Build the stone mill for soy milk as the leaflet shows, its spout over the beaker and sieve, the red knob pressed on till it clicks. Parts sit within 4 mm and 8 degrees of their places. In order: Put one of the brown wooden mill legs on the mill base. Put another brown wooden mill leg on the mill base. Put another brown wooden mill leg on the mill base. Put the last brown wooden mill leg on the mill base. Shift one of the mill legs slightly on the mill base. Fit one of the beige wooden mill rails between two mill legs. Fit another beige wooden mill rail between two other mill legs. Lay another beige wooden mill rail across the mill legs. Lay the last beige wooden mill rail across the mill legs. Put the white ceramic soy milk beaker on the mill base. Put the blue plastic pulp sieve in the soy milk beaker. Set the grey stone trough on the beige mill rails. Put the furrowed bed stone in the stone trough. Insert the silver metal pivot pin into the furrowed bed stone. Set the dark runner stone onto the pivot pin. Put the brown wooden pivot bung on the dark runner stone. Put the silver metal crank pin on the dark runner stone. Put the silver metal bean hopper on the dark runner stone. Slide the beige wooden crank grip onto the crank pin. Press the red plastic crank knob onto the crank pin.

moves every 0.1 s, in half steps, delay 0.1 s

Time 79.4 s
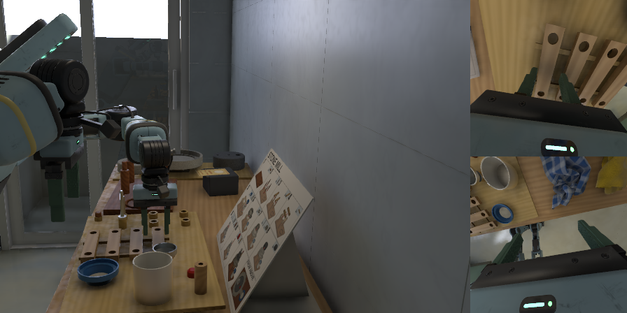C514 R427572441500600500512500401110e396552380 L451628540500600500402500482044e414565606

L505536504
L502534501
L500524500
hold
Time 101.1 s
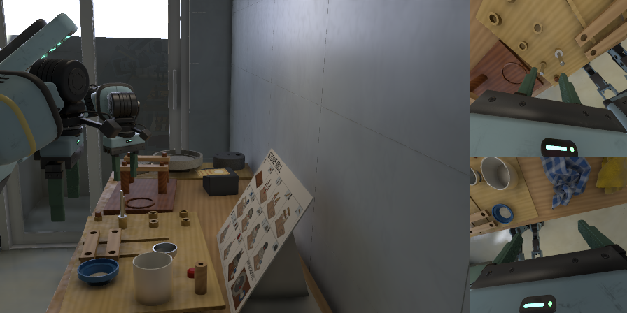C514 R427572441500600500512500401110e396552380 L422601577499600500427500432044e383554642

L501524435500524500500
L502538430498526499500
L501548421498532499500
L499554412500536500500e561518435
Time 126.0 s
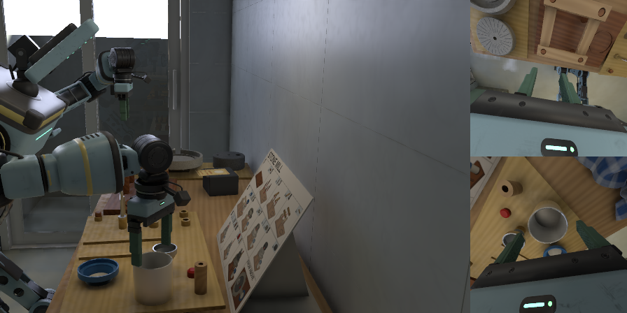C514 R458611478500600499460499408104e387564449 L402573671500600499509499400044e356551723

L500498500
L500498500502500501500
hold
hold
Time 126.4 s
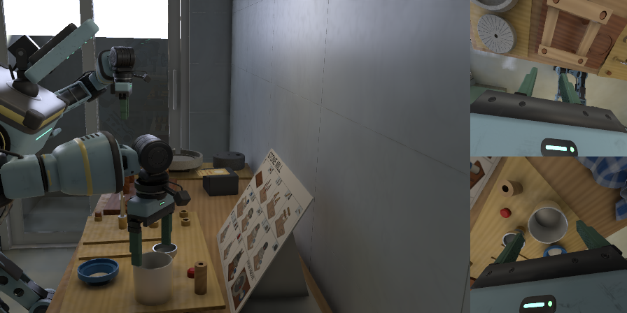C514 R458611478500600499460499408104e387564449 L402572671500600500511500401044e356551723

R499512502
R499524502502500501500
R500540500
R500548500
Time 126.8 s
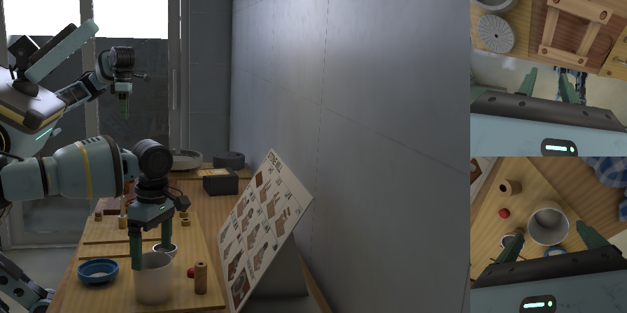C514 R458615478500600500460500408104e387565449 L402572671500600500511500401044e357551723

R498544499
R500530500
R500514500
hold
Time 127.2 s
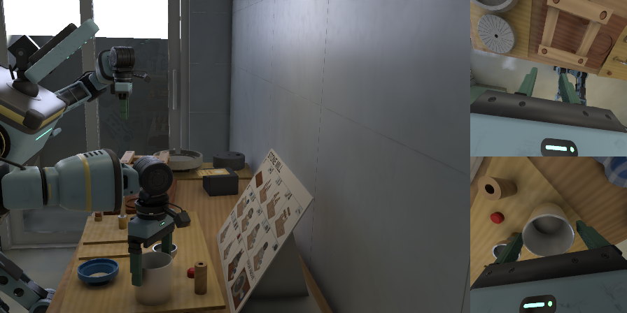C514 R458623478500600500460500408104e387568449 L402572671499600500511500401044e357551723

hold
R500500500500500500460
R500500500500500500460
R500500500500500500460
R500500500500500500460
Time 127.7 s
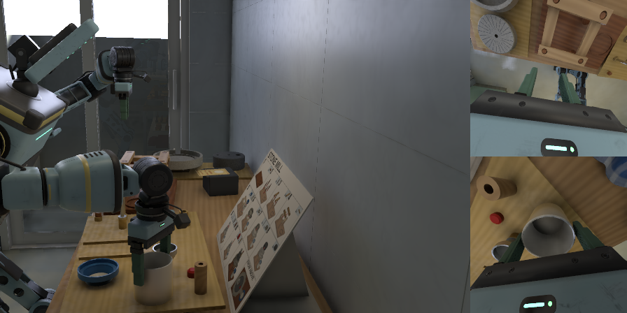C514 R458623478500600500460500408085e387568449 L402572671499600500511500401044e357551723

R500500500500500500490
R500500500500500500490
R500500500500500500490
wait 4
R500486500
R499470502
R498442512
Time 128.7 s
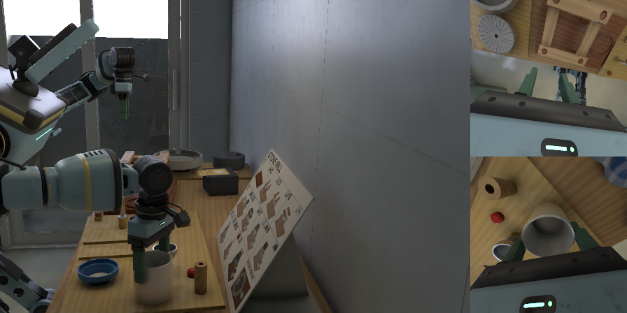C514 R458621478500600500460500408083e387568449 L402572671499600500511500401044e357551723

R495422524500498500500
R492420539
R487432557500496500500e517474511
R483454578500492500500e525476516
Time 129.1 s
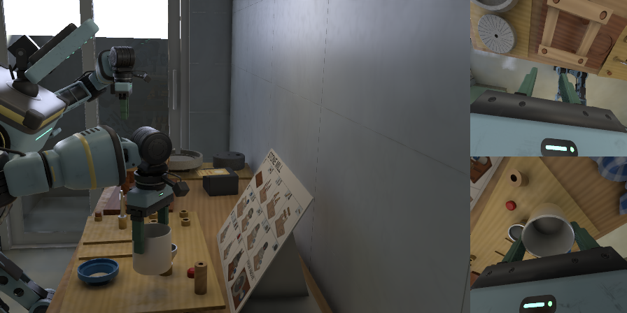C514 R456606485500600500461500408083e388564450 L402572671499600500511500401044e357551723

R477472598500488500500 L500502500
R475488605500486500500 L500502500
R476492610500488500500
R476496610501488502500
